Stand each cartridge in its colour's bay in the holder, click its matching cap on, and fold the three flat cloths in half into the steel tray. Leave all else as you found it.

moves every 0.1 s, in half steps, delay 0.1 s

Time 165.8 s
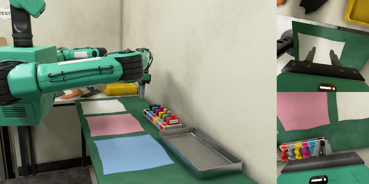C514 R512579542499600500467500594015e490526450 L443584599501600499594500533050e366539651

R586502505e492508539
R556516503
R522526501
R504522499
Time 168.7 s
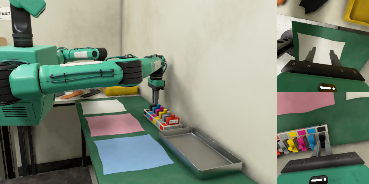C514 R522587542500600500467500594015e490531454 L443584599500600499594500533050e366539651

R498496498
R498500498
R498502498
R498502498
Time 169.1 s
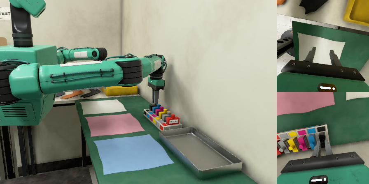C514 R522587542500600500467500594015e490531454 L443584599501600499594500533050e366539651

hold
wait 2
R498500498
hold
R498502498
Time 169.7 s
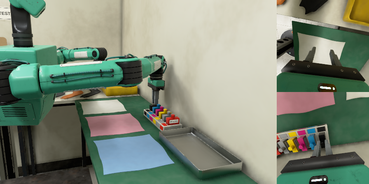C514 R522587542500600500467500594015e490531454 L443584599501600499594500533050e366539651

R498502498
R498504498
R498504498
R498506498
R498510498
